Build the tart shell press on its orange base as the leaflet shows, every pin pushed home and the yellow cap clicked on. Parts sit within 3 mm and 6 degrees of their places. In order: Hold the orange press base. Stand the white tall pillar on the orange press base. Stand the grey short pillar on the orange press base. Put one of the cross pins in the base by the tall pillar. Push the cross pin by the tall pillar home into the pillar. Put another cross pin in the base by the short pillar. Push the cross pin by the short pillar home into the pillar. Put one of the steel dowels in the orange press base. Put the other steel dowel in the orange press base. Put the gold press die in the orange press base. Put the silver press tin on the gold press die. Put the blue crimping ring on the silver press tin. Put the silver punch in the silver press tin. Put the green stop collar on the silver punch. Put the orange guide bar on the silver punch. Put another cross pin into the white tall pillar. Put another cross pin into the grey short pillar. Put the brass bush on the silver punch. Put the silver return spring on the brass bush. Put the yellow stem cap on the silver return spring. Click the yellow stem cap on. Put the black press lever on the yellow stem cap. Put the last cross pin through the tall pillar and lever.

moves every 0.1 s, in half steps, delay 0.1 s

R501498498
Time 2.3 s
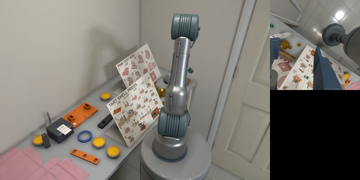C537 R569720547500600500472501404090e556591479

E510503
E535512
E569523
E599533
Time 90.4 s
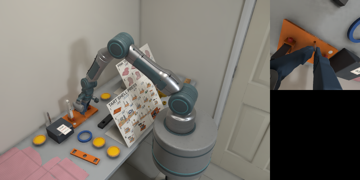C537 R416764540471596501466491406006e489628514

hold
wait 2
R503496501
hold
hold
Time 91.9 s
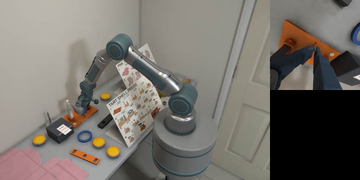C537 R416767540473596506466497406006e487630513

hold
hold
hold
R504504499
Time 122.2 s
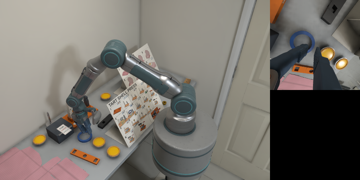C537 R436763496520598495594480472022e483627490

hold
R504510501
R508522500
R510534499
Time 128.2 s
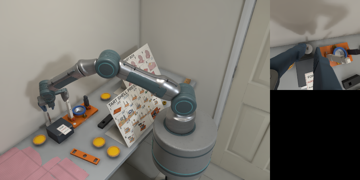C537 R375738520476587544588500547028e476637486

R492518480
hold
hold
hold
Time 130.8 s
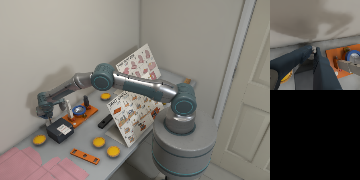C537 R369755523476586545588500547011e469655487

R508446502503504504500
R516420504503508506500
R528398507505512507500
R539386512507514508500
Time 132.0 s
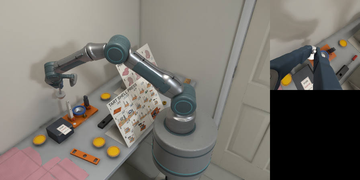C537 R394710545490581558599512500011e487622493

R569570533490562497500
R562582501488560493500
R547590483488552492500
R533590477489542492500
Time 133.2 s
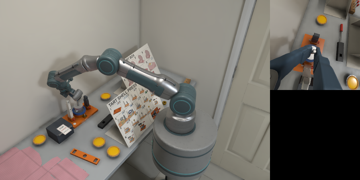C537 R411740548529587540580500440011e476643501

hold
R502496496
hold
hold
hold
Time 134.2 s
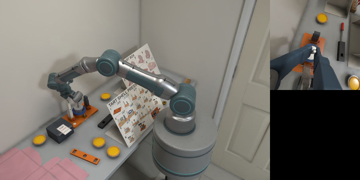C537 R411744548529587540580500441011e475645501

R503514500500500500513
R502504499
hold
hold
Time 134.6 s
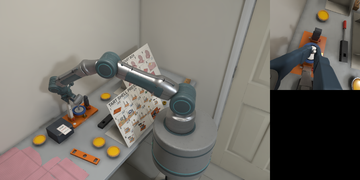C537 R411748548530587540580500440013e474648501

hold
R504494495
R503486490
R495466484
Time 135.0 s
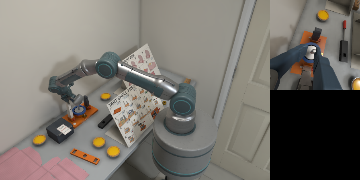C537 R411748547530587540580500441024e474647501

R492448479497502502517
R516436485484510512500
R549432498472518519500
R578430515466522519500
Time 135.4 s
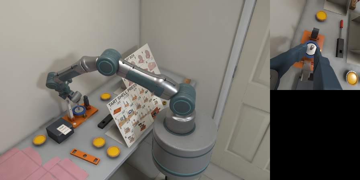C537 R413737544526591533578500437041e481634502

R593434523467522517500
R602440529470522514500
R604446533473522510500
R605452537475524506500
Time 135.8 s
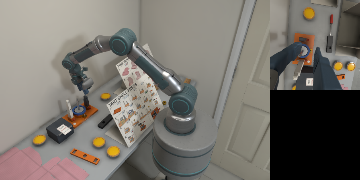C537 R430725548519598510568495427041e495618509

R607456539478526504500
R608460542479526503500
R608464546480526503500
R607470548483528500500
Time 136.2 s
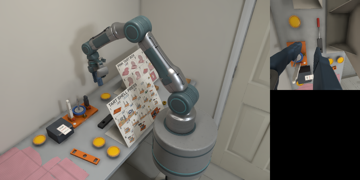C537 R452716557514599491555485418041e511606516

R606478553485528498500
R605486554486530497500
R603492557488532497500
R604500559491534494500
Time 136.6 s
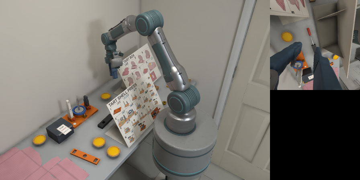C537 R475712569510597476536474410041e524603524

R603508559494534492500
R602514559496534493500
R600520562499536494500
R599526560501536492500
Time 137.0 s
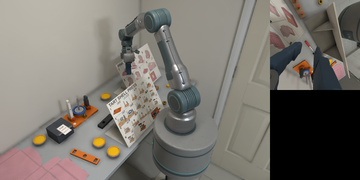C537 R497714582506595468511468406041e534604533

R599532559505536490500
R599536558508536492500
R597540556509536493500
R597546551511536492500
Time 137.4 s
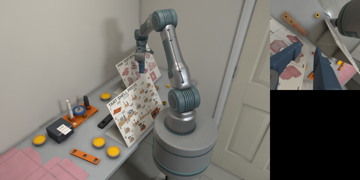C537 R518721596502595469483470406041e544607541

R598550549513534493500
R598552545513532494500
R599554541515532494500
R599558538515532495500
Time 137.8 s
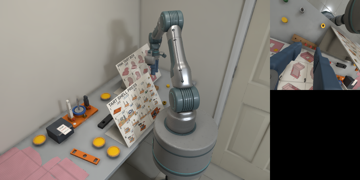C537 R539732607498597476458478412041e554611549

R599560536516530496500
R598562533517528497500
R598562531518528497500
R598564527518524496500
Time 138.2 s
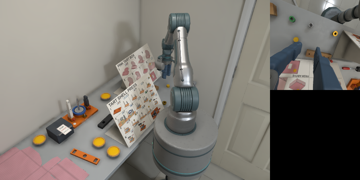C537 R560745615496599487438487422041e565616555

R596564524516518497500
R592562520510510499500
R581556517
R558542511
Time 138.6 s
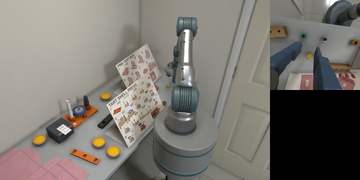C537 R581759621496600497428495431041e576624560

R536526506501500499500
R516510501
hold
hold
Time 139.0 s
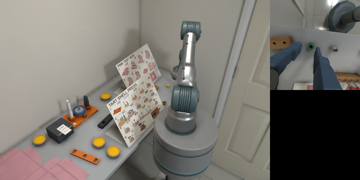C537 R590766623496600497427495431041e582630563

hold
hold
R500498497
R498498496
hold
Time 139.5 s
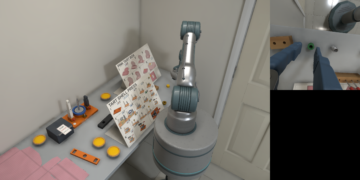C537 R590766623497600497427496431041e582630563

hold
hold
R501512499
R501526499
R501536499
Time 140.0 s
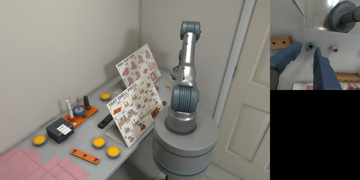C537 R590767623497600497427496431041e582631564

R503538500
R503530497
R503518500501500499460
hold
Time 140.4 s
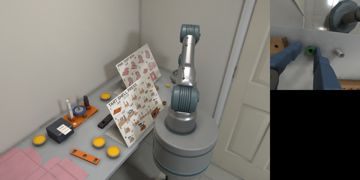C537 R590775623497600497428495431041e582637567

hold
hold
hold
R500488497
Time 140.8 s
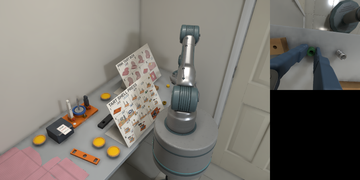C537 R590776623497600497427496431022e582637567

R500474497499500501500
R490452496496496502500
R476434494492492500500
R450420488489488500500
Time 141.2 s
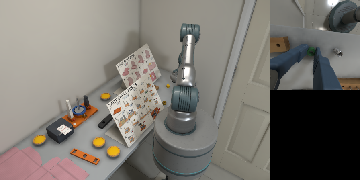C537 R589769623497600495429494430022e580632565

R429416483489486500500
R414418480489484503500
R409426477490482504500
R404434473490482503500
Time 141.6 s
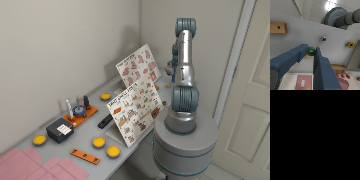C537 R573752620497599487437489423022e570622559

R399440472491482505500
R397444471492480506500
R397448468492480506500
R396452465494478506500
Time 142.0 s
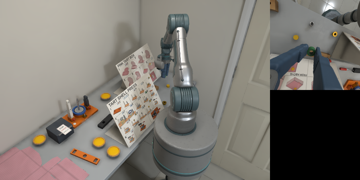C537 R554741615497598482447483417022e561616555

R397454464497478506500
R397456460496476506500
R397460457496474506500
R395466453498474507500
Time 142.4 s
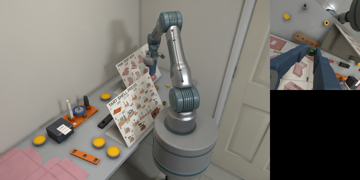C537 R528731606498597478466479409022e547610546

R397470450500474506500
R398472448502470506500
R397474445502470508500
R397478442503468508500
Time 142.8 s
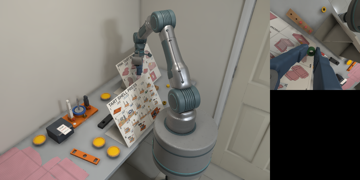C537 R505725596499598478487478403022e537607539

R399482442505468508500
R401486438504466506500
R401490438506466506500
R401492437508466505500
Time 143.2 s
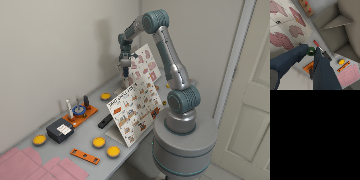C537 R486722585500598481509481402022e530605532

R402496437507464505500
R401500436509464506500
R402504438509466505500
R401508438509466503500
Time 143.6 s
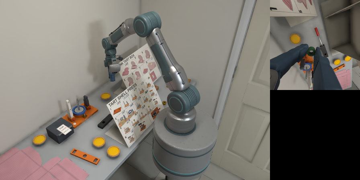C537 R464722572502599487535487407022e520606524

R402512439510466502500
R400516440510470503500
R401522444508476502500
R400526448503486502500
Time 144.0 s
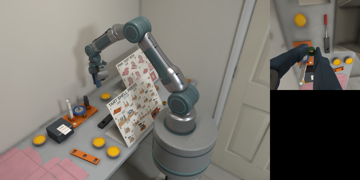C537 R439725557503600496559495419022e504612516

R402530451
R407534457
R417534463
R440526476
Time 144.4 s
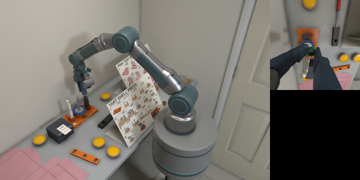C537 R420731548503600497562495422022e494622514

R466516485
R487506494
hold
hold
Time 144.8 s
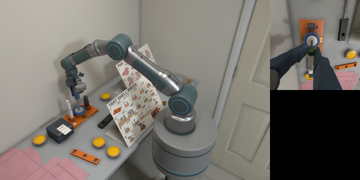C537 R411736545503600497562496422022e487629513

hold
hold
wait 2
R504496501
hold
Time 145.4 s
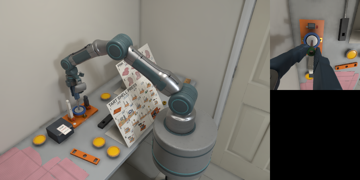C537 R411736545502600496562496422022e487629513

hold
R502498497
hold
R502500497
R503504500
R504508501
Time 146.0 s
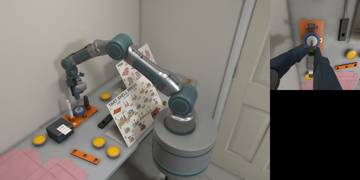C537 R411736545502600496562496422022e488629513

R504512501
R503512500
R501512498
R501512498
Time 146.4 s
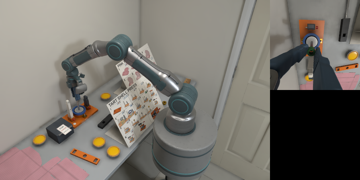C537 R411739545502600496562496422022e487631514

R502512497
R502506497
hold
hold
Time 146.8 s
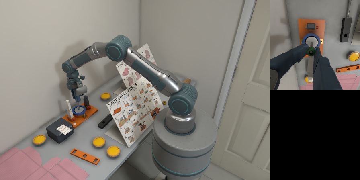C537 R411742545502600496562496422022e486632514

R503514500
R503534500
R501558498
R501572498
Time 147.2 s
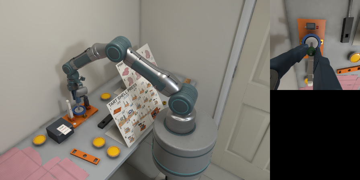C537 R411747545502600496562496422022e484636515

R502568497
R502552497502500501500
R502532497
R501518498500500500512
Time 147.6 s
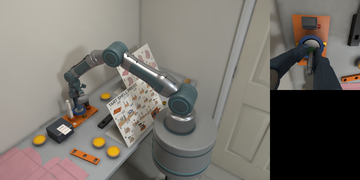C537 R411760545503600497562496422022e482641516

R501508498500500500500
hold
hold
hold
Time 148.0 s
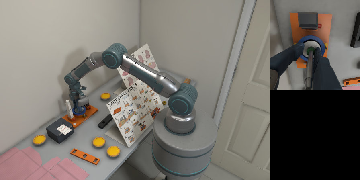C537 R411763545503600497562496422034e481643516

R504488498
R505476497500500500520
R506452492
R508428486502496501500
